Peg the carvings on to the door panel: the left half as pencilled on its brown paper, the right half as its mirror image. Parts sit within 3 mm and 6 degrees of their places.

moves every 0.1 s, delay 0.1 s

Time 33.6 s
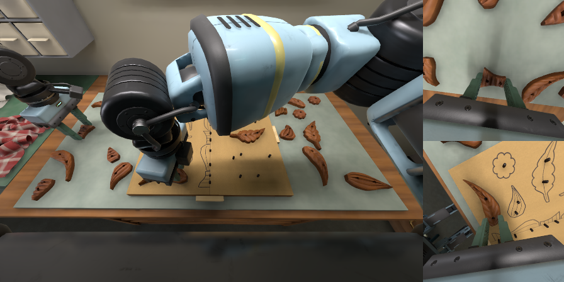C555 R480581284499600501518499598014e556521297 L394591323500600500492500400047e363540253 E500555

R500507500
R500511500
R500513500
R500519500
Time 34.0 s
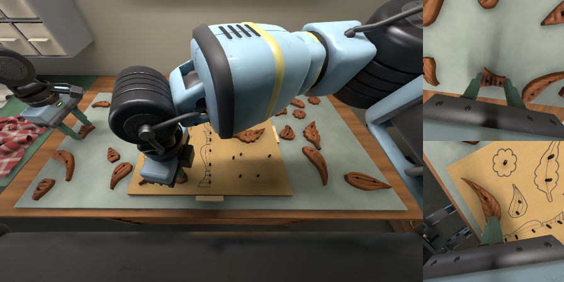C555 R480583284499600502518499598000e556522298 L394591323500600500492500400047e362540253 E500555

R500522501
hold
R500513500
R500501500
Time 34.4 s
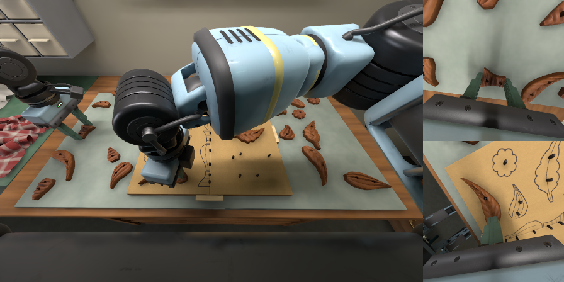C555 R480584284499600502518499598000e556523298 L394591323500600500492500400047e362540253 E500555

R500492500499500499500
R500487501
R500488501
R500494500
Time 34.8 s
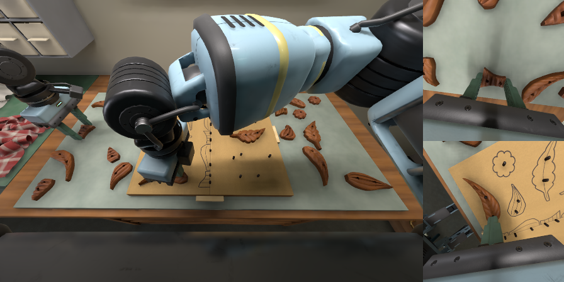C555 R480580284499600501518499598000e556521297 L394591323500600500492500400047e363540253 E500555

R499498500
hold
hold
hold
R508499503500503500540 L499490500e500493500
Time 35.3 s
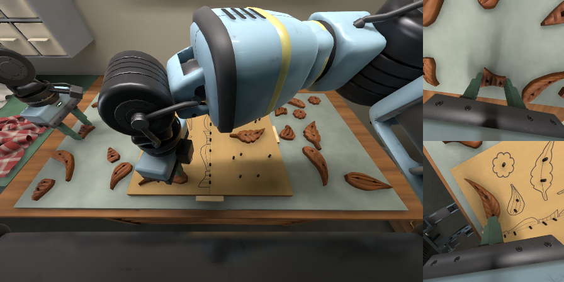C555 R480579284500600501518499598000e556520297 L394591323500600500492500400047e363540253 E500555

R518498507500507500540 L501479500
R530498512500512500540 L510475500
R539499515500516500535 L520479499
R546500519500520500500e549496495 L533485498500499500500
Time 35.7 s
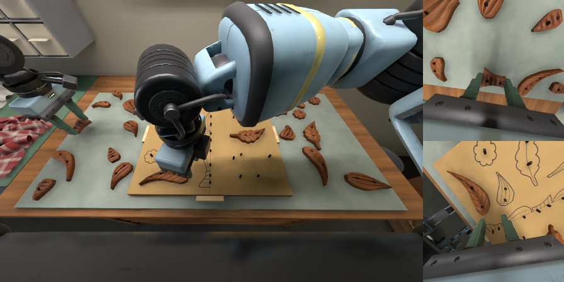C555 R490579288500600501531499595042e564520297 L397583323500600501492501400047e363537254 E500555

R551501520500521500500e551497491 L545492496
R553500521500522500500e553500488 L555496496499499500500e515496525
R553500521500522499500e550502485 L559499496e520495529
R553500521500522499500e548502482 L561500496500499500500e523496531
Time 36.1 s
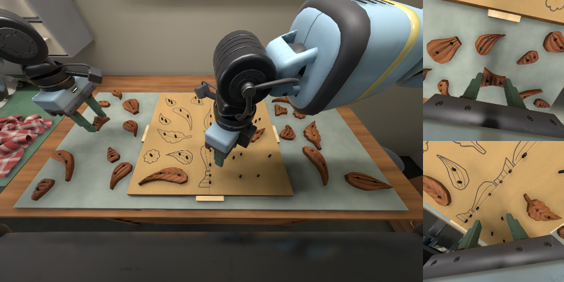C555 R512578297499600501560500580056e587519294 L418579322499600500494500400047e368535262 E500555

R553500520500522500500e546503479 L562501495e526499532
R552500521500522500500e543504477 L561500495500499499500e530499532
R553500521500521500500e539505476 L561500495500498499500e535497533
R552500521500521499500e535506475 L560500496e539496531
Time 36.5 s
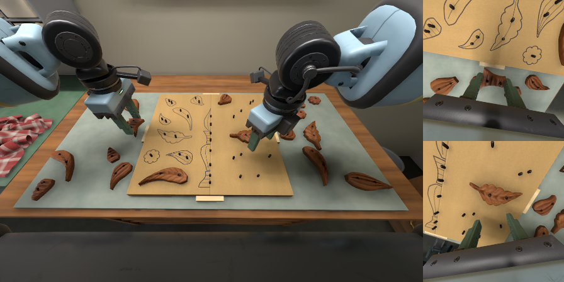C555 R536579306499600501583500555056e608520284 L445579320499600500495500400047e380534276 E500555

R553500521500522499500e531506475 L561500496500499500500e543496530
R552500521500522500500e528506476 L561500496e545498528
R551500520500521500500e524505477 L560500496500499499500e549498525
R550502520500521499500e520506479 L559501496e550499521
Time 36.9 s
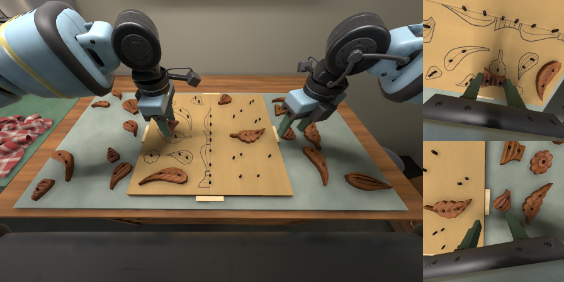C555 R559578315500600501597500524056e622523273 L473579318499600501497501400047e399532289 E500555

R546503519500519499500e515506483 L554501496500499499500e547499516
R539507515500516500500e511506487 L544503497e539500511
R530510511500512500500 L534504498500499500500e531500507
R518510507500508499500 L521505499e520501504
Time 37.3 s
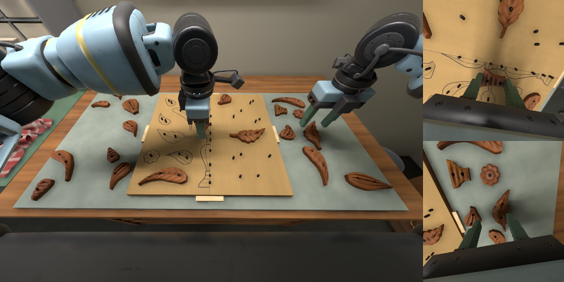C555 R578581323500600500600500497056e629526265 L495580317499600500499500400047e419532297 E500555

R509509504501504499500 L510504499
R503506502 L504503500
R500503501500500500500 L501502500
hold
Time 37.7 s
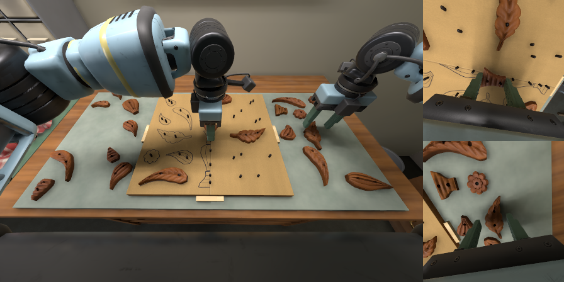C555 R582584324500600501600500492056e631527264 L499581317499600500499500400047e425532298 E500555

hold
hold
R500505499 L500502500
R499509500 L500504500
R499512500 L500505500
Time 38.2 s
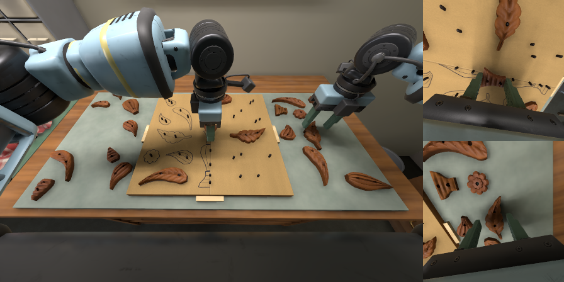C555 R582585324500600501600500492056e631528264 L499582317499600501499501400047e425532298 E500555

R500511500 L500504500
R500508500 L500505500
R500506500 L500507500
L500511500
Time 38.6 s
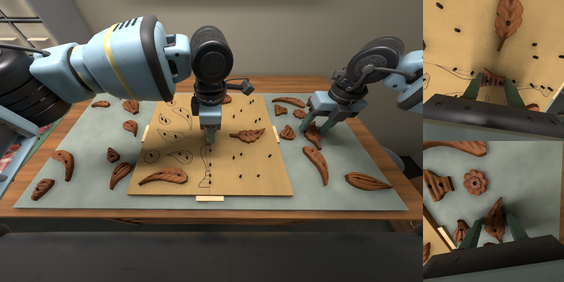C555 R582589324500600501600500492056e631530264 L499584317499600501499500400047e425534298 E500555

R500501500500500500460 L500515500
R500500500500500500460 L500516500
R500501501500500500460 L500518500
R500501502500500500490 L500519500
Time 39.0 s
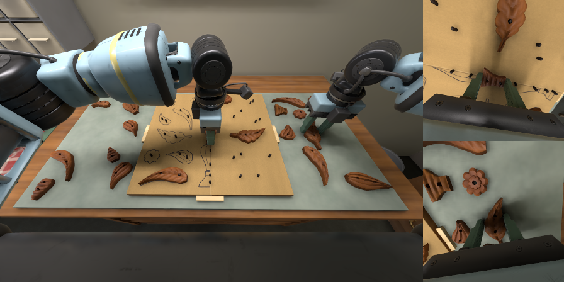C555 R582590324500600501600500492044e631530265 L499587317499600501499501400047e425535299 E500555

R500501502500500500490
R500501501500500500490 L500512500
L500506500
L500505500
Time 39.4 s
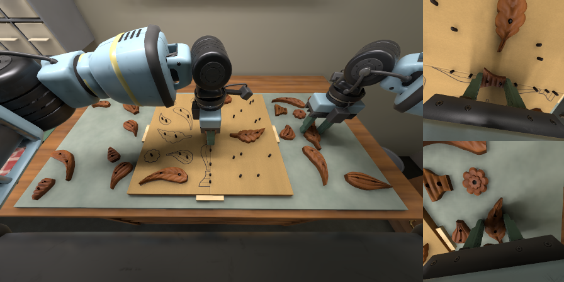C555 R582590324501600501600499492043e631530265 L499587317500600501499501400047e425536299 E500555

hold
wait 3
L500505500499500500510
L500505500499500500508
L500504500
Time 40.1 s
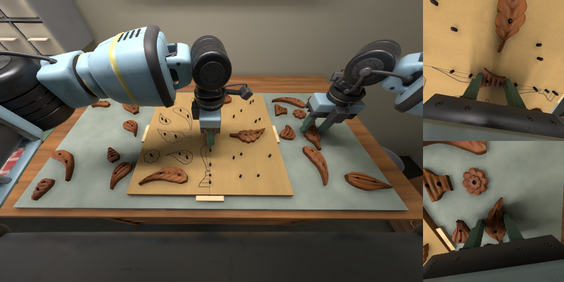C555 R582590324501600501600500492043e631530265 L499587317500600501499501400051e425536298 E500555

R501501501
R501495501 L500495500
R500484501 L500485500e502489500
R495476500500497500500 L496479503500496500500e498486499
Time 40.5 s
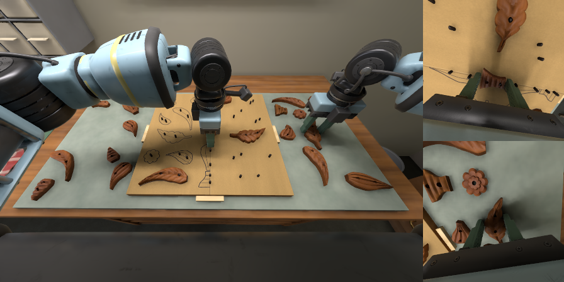C555 R582589324501600501600500492043e631530264 L499587317500600500499500400055e424536298 E500555

R486476498500494500500 L490483507500489500500e493488498
R474482497500489500500 L480489512500480500484e486494497
R461489496500483500500 L470494519500471500500e478496495
R451494495500478500500 L462497524500463500500
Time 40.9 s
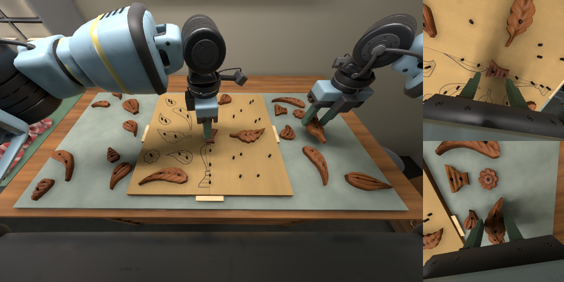C555 R576580324500600501600500502043e628526267 L494580320499600500516501401055e421531297 E500555

R443498493499475500500e473493527 L457499527500457500500
R440500493499474500500e468494529 L456500529500455500500
R440500493500474501500e463494529 L455500529500455500500
R440500493500474501500 L454500529500455500500
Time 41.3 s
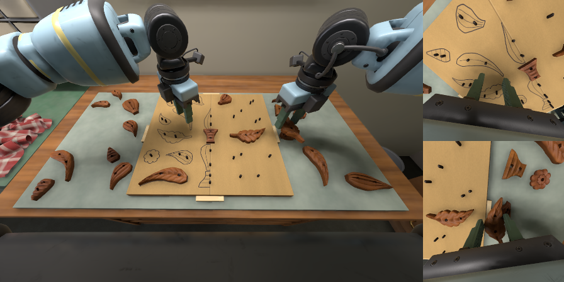C555 R552578321501600501593499538043e616523278 L476579331500600500571501429039e409531294 E500555

R440500493500474500500 L454500529500454500500
R440500493500474500500 L454501529500454500500
R440500493500474501500 L454500529500454500500e489497495
R440500493500474501500 L455500529500454500500
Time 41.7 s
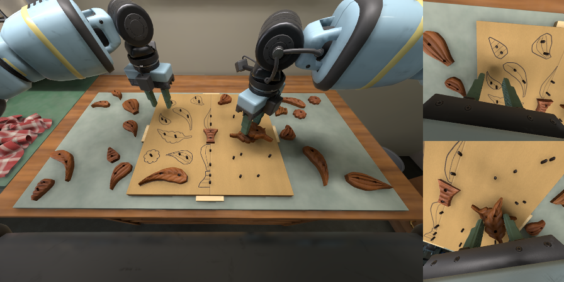C555 R525579317501600501570499571043e597522290 L456579344500600500600500492039e401532290 E500555

R441500493500474500500e447498514 L455499529500455501500
R442500494500474500500 L456501528500456501500
R444499494500476501500 L458500527500458500500
R452500494500479501500 L464500524500463500500e507498503
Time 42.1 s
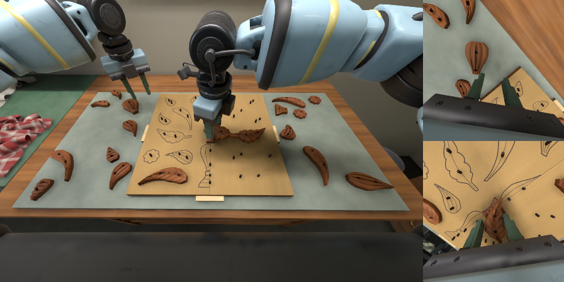C555 R499578314501600500536500593043e573521297 L435579356499600500581501559039e399531289 E500555

R462500496501483501500 L471500519501470500500e507496504
R473499498501488501500 L480499513501479501500
R485499498500493500500 L489499507500489501500
R494499499 L496500504500495500500
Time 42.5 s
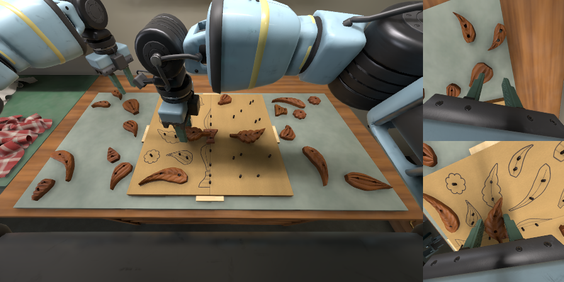C555 R481578312500600501510499599043e557523298 L422579365500600500545500589039e402531291 E500555

R498500500
R500501500 L500501500
hold
hold
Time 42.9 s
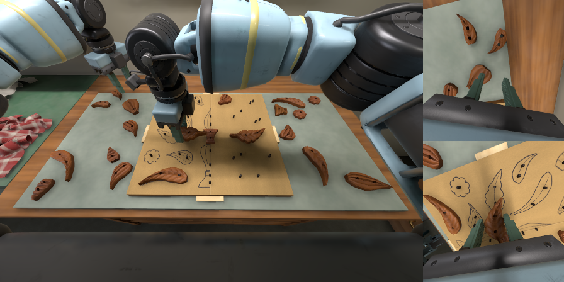C555 R479578312500600501508499600043e555523297 L421579366500600500541500591039e402531291 E500555

hold
B501503500
B503509500
B505517500
B507523500
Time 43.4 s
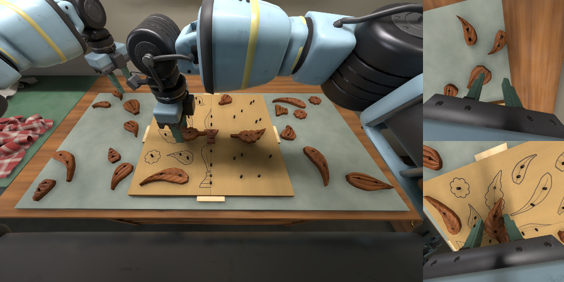C555 R479578312499600501508499600043e555523298 L420579366499600500541500591039e402531291 E500555

B507524500
B506520500
B504512500
hold
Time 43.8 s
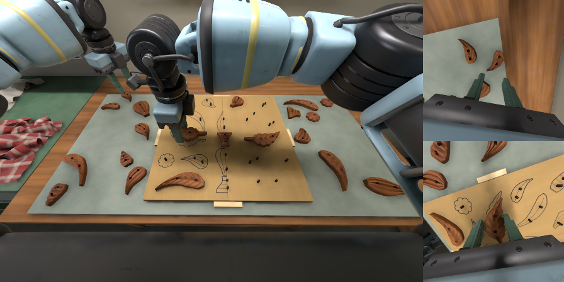C555 R479579312500600500508500600043e556523297 L421579366500600500541500591039e403531291 E500555

hold
hold
hold
hold
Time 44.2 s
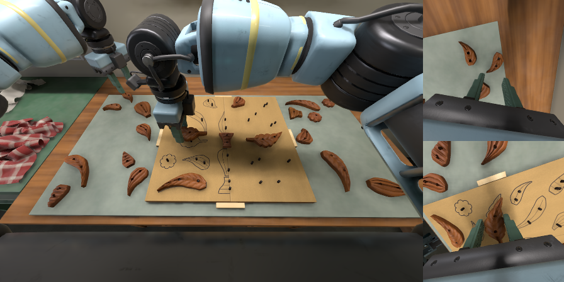C555 R479578312500600501508499600043e555523298 L421579366500600500541500591039e402531291 E500555

hold
R500500500 L500500500
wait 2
R500502500 L496504503
R500504500 L492508506
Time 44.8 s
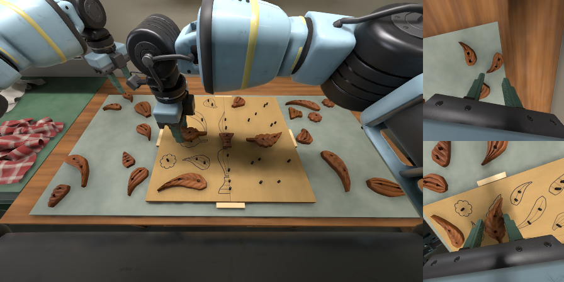C555 R479579312500600501508499600043e555523297 L421579366500600500541500591039e402531291 E500555

R500506501 L488511508
R500506501 L487512509
L491508507
R500501500500499500500 L496504504
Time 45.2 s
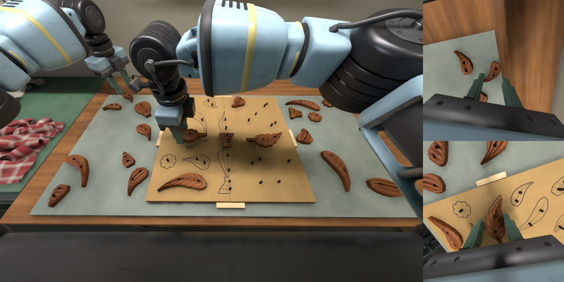C555 R479581312500600500508500600043e555524298 L416584369500600499541501591039e405533293 E500555

L499501502
R500501500 L499501500
R500501500 L499501500
hold
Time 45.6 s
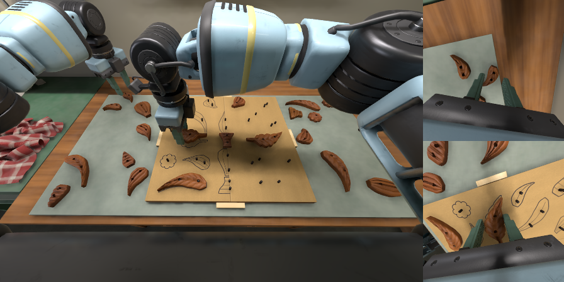C555 R479581312500600500507500600043e555525298 L415585370500600500541500591039e407534293 E500555

hold
R500502500 L501504499
R500503500500501500500 L500508498
R500504500 L499510499
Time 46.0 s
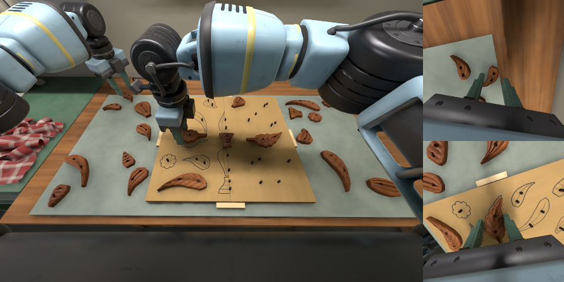C555 R479582312500600500507500600043e555525298 L415586370500600500541500591039e406534293 E500555

R500505500 L500510500
R500506500 L501509500
R500508500 L500506500
R500511500 L500503500
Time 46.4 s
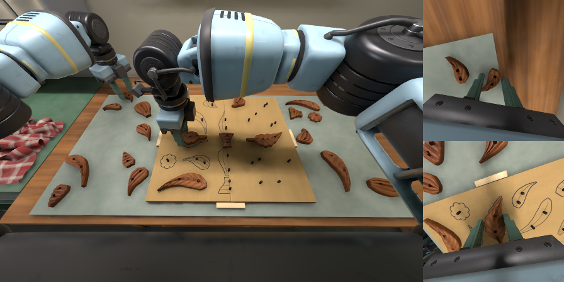C555 R479584312500600500508500600043e555526298 L415590369500600500541501591039e406537293 E500555

R500518500 L500502501500500500461
R501523500
R501525499
R501522499
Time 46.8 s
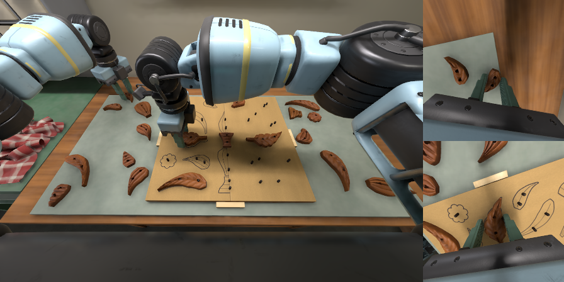C555 R479586313500600501509499600044e555527299 L414591370500600500541500591026e406537293 E500555

R501516499
R501509499
R501502499
R501501499
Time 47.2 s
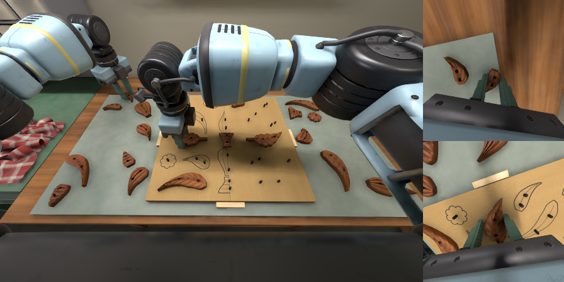C555 R479588313499600501509499600043e555528299 L414591370500600500541500591026e406537293 E500555

hold
hold
R501501499500499500510
R501501499500499500508
R501501499
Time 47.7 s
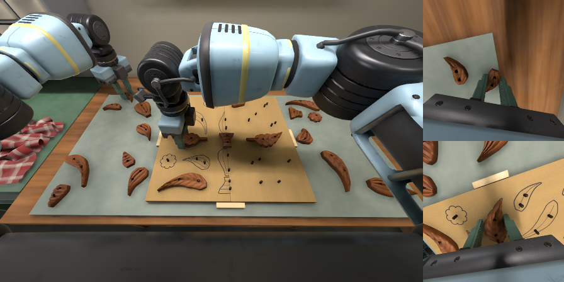C555 R479588313499600501509499600048e555528298 L415591369500600500541500591026e406537293 E500555

L500501500
R500493500
R499481501500501500500
R496478503
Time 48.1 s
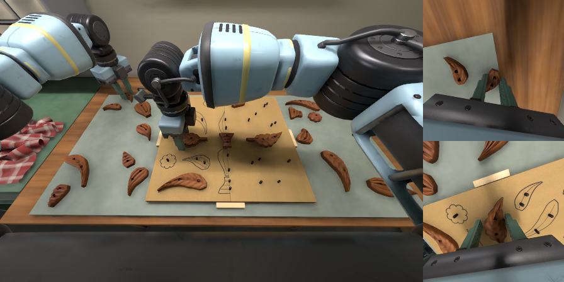C555 R479587312499600501508500600051e555528298 L414591369500600500541500591026e406537293 E500555

R493487504
R492496504500500499460
R493500503500500499460
R495501502500500500460
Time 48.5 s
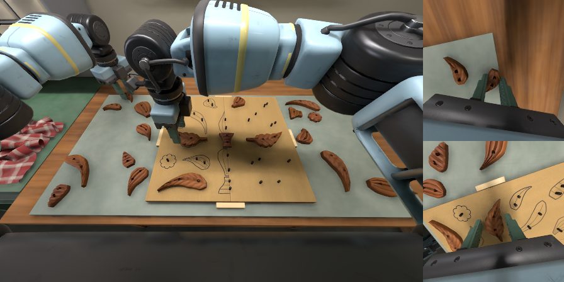C555 R476580314500600501509499600042e552525297 L414591369500600500541500591026e406537293 E500555

R498501502500500501472
R500502501
R500505500500500500500
R500509500
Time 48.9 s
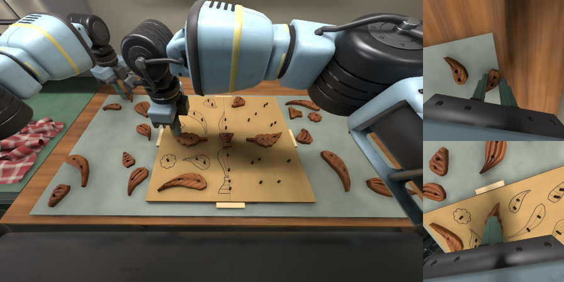C555 R475581314499600501509500600000e551525297 L414591369500600500541500591026e406537293 E500555

R500513500
R501518500
R501523500
R502525500
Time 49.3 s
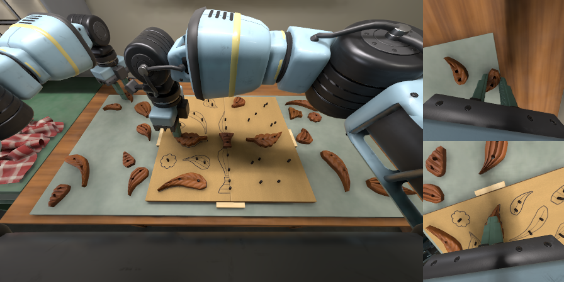C555 R475583315499600501509499600000e551527298 L414591370500600500541500591026e406537293 E500555

hold
R499501502500500500510
R499501502500500500505
hold
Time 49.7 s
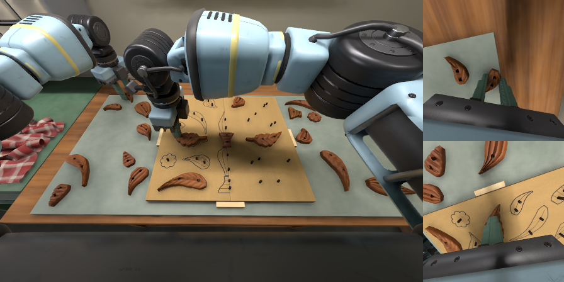C555 R475583315500600501510499600000e550527298 L415591369500600499541501591026e406537293 E500555

hold
hold
R504495499498500500500
R508491498
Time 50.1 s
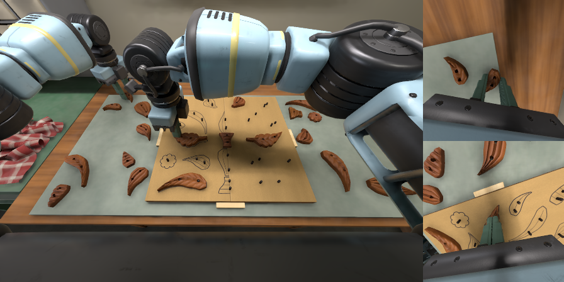C555 R474583315499600502510498600000e550527298 L415591369500600500541500591026e406537293 E500555

R518492495499500500500
R527497492
R522503494
R510508497
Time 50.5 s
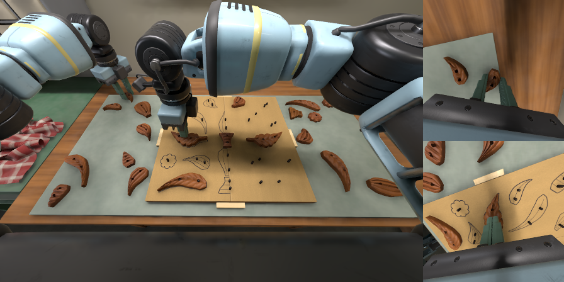C555 R482581313499600500510500600000e558525298 L415591369500600500541500591026e406537293 E500555

R503513499
R501516500
R500521500
R500526500
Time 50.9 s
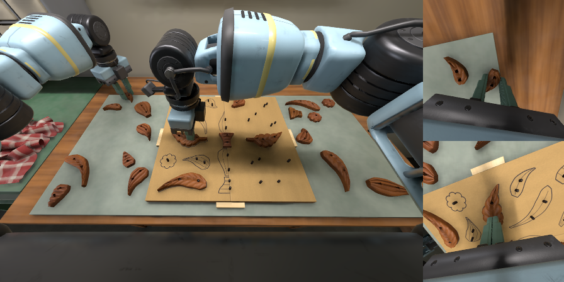C555 R485583312499600501510500600000e562527299 L414591370500600500541500591026e406537293 E500555

R500525499
R500523500
R500501502500500500500
hold
